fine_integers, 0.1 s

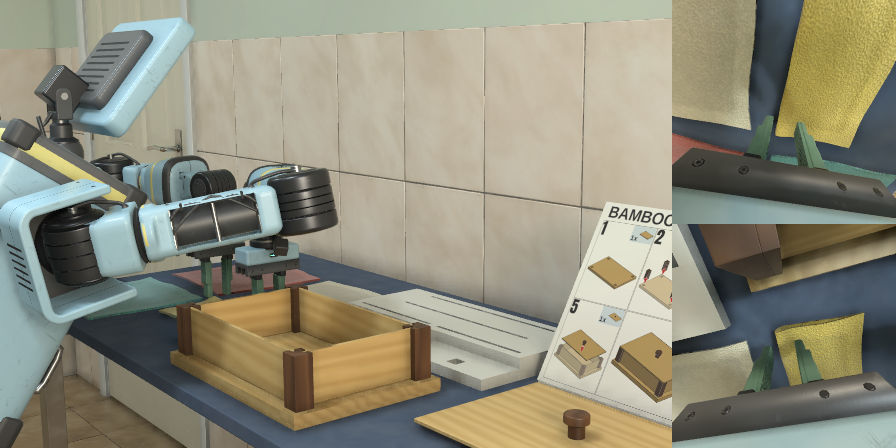R 481 -110 38, 0 0 -100, -100 0 0, 30. L 479 92 38, 0 0 -100, -100 -1 0, 31. Base. Camera -416 -1653 503, 55 81 -17, 82 -57 -2
48085,-10984,3813,22225,-22183,63,3044,47871,9177,3811,22257,-22112,-7,3061,0,0,0

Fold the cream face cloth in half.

49793,-10865,6313,22338,-22065,57,3554,49477,9300,6211,22364,-22017,10,3534,-7,-18,0
